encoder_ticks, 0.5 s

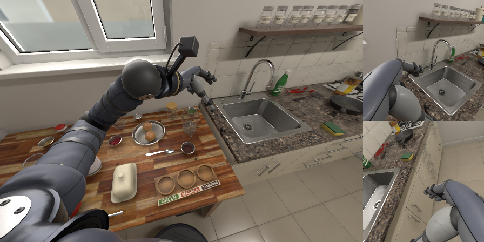R joints -46 39 71 130 71 -64 76, 351 -514 312, 67 47 -58, 46 -87 -18, 96, tips 15 -12 123, 21 106 124, 4 106 125, -13 107 122, -28 104 102. L joints 69 34 -41 135 45 -88 97, 475 23 479, 27 -70 -66, -96 -14 -25, 96, tips 15 12 123, 24 -105 124, 6 -106 125, -10 -40 67, -22 -39 60. Torso joints 822. Base. Head 16 44. Camera 129 21 677, 69 20 -69, 28 -96 0
1521,2493,2860,3527,2851,1324,2908,96,15,-12,123,21,106,124,4,106,125,-13,107,122,-28,104,102,2831,2431,1586,3582,2565,1052,3147,96,15,12,123,24,-105,124,6,-106,125,-10,-40,67,-22,-39,60,822,0,0,2048,2230,2548

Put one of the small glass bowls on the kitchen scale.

1521,2492,2859,3527,2850,1324,2908,96,15,-12,123,21,106,124,4,106,125,-13,107,122,-28,104,102,2619,2656,1697,3621,2585,1175,3160,96,15,12,123,24,-106,124,5,-106,125,-10,-40,66,-21,-39,60,822,0,0,2048,2230,2548
